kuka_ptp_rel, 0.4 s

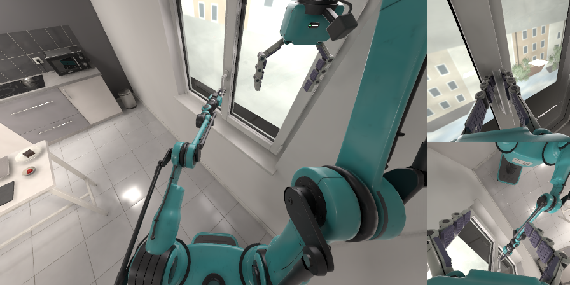R joints -4 16 32 0 90 4, 399 -158 1779, 0 0 -100, 0 100 0, 116. L joints -7 77 107 104 15 -104, 1016 -14 1422, 93 -37 6, 37 93 0, 16. Torso joints 472. Camera 46 0 1975, 64 4 -77, 5 -100 0

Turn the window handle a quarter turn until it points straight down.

R: PTP_REL {A1 -0.34, A2 -0.63, A3 0.01, A4 -0.06, A5 -0.10, A6 0.33}
L: PTP_REL {A1 -0.19, A2 -1.81, A3 1.83, A4 1.40, A5 -0.21, A6 -1.36}
L: GRIP(0.3)
